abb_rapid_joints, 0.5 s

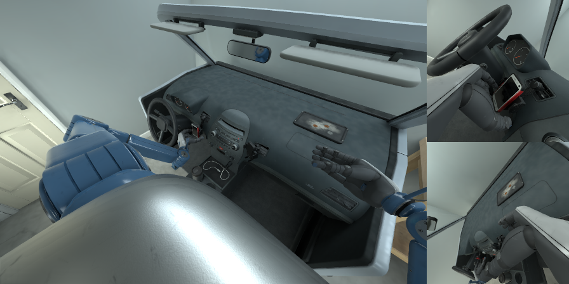R joints 14 25 -14 130 -118 64 -94, 604 -13 1221, -8 99 -12, 92 2 -39, 136, tips 21 -15 175, 30 148 177, 6 149 178, -18 150 173, -40 147 146. L joints -7 73 -44 104 144 70 26, 583 671 896, 94 4 -33, 4 -100 -1, 66, tips 22 -9 177, 21 -129 178, 9 -63 101, -14 -57 88, -31 -56 80. Torso joints 522. Camera 114 57 1635, 50 46 -73, 68 -73 0
T_ROB_R: MoveAbsJ [14.0,25.3,-13.8,129.5,-118.2,64.1,-93.8], vmax, fine, tool0;
T_ROB_R: g_MoveTo 136.3;
T_ROB_R: Set_thumb [21.2,-15.5,175.3];
T_ROB_R: Set_index [29.9,148.4,177.0];
T_ROB_R: Set_middle [5.6,149.1,178.0];
T_ROB_R: Set_ring [-17.8,149.7,172.7];
T_ROB_R: Set_little [-39.9,147.0,145.9];
T_ROB_L: MoveAbsJ [-7.4,72.6,-43.6,104.4,144.0,70.1,26.3], vmax, fine, tool0;
T_ROB_L: g_MoveTo 65.8;
T_ROB_L: Set_thumb [21.6,-8.9,176.6];
T_ROB_L: Set_index [21.2,-129.1,178.0];
T_ROB_L: Set_middle [8.6,-62.8,100.7];
T_ROB_L: Set_ring [-14.0,-57.2,88.4];
T_ROB_L: Set_little [-31.1,-56.2,80.3];
Set_torso [522.0];

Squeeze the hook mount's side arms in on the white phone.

T_ROB_L: MoveAbsJ [-7.2,68.7,-42.1,103.4,139.4,76.6,30.1], vmax, fine, tool0;
T_ROB_L: g_MoveTo 81.2;
T_ROB_L: Set_thumb [21.5,2.0,176.7];
T_ROB_L: Set_index [21.2,-138.7,178.0];
T_ROB_L: Set_middle [9.0,-62.0,104.5];
T_ROB_L: Set_ring [-14.1,-57.2,93.2];
T_ROB_L: Set_little [-30.5,-56.2,83.6];
